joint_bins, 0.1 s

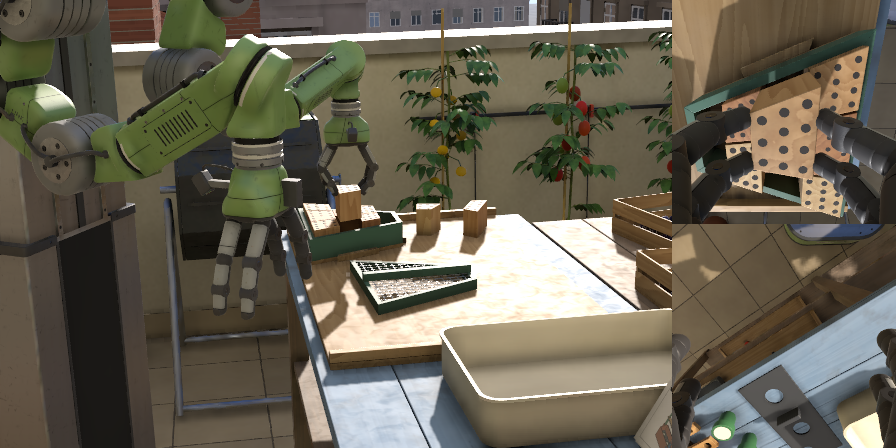R joints 6 -45 93 70 106 164 10, 397 -230 229, 0 0 -100, 0 100 0, 126, tips 18 -74 147, 18 74 147, -18 74 147, -18 -74 147. L joints 80 -27 79 54 50 -135 2, 145 573 149, 0 0 -100, -85 -52 0, 41, tips 18 28 146, 18 -29 146, -18 -29 146, -18 29 146. Torso joints 789. Base. Camera 950 -1197 613, -41 87 -27, 91 42 -3

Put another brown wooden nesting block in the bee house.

128 128 128 128 128 128 128 255 128 128 128 128 128 128 128 128 128 128 128 128 124 136 128 117 127 123 135 54 128 128 128 128 128 128 128 128 128 128 128 128 128 128 128 128
